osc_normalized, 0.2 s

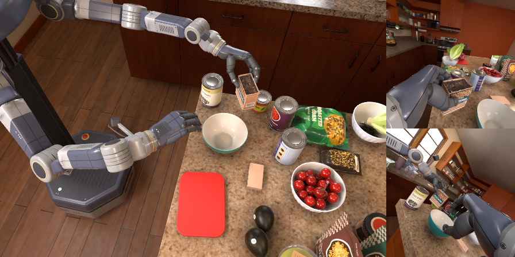R 688 -203 146, 43 48 -77, 51 57 64, 34, tips 15 22 124, 21 71 126, 4 71 126, -12 72 122, -28 74 109. L 839 20 140, 41 -66 -63, -91 -30 -28, 41, tips 14 -20 125, 21 -78 125, 3 -74 125, -13 -70 121, -28 -71 109. Camera 809 -693 885, -11 55 -83, 98 21 0

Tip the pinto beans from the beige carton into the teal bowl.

[0.000, 0.000, 0.000, 0.000, 0.000, 0.000, 0.30, 0.000, 0.000, 0.000, 0.000, 0.000, 0.000, 0.000, 0.000, 0.000, 0.000, 0.000, 0.000, 0.000, 0.000, 0.000, -0.084, -0.144, 0.096, -0.002, -0.001, 0.142, 0.46, 0.000, 0.000, 0.000, 0.000, 0.000, 0.000, 0.003, 0.006, 0.000, 0.000, 0.000, 0.000, 0.000, 0.000, 0.000]
